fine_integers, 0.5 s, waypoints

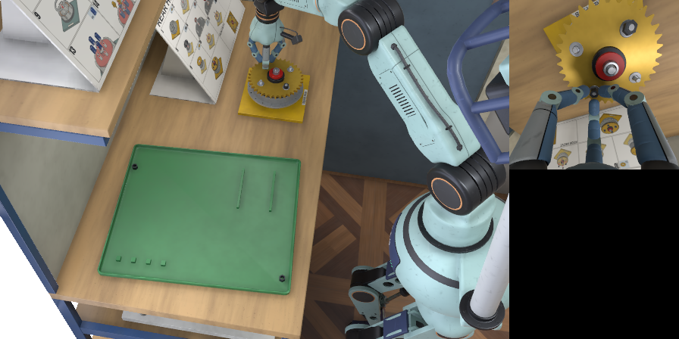R 460 -417 100, 0 0 -100, 78 62 0, 16, tips 0 -17 147, 14 8 147, -14 8 147. Base. Camera 290 795 1255, 9 -59 -81, -98 -17 1
46001,-41693,9999,13691,28272,43,1639,0,-1660,14651,1359,818,14656,-1396,805,14658,0,0,0

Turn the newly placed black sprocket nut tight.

46009,-41700,10009,-1425,31330,69,1664,0,-1669,14650,1374,844,14648,-1367,814,14654,-4,7,0
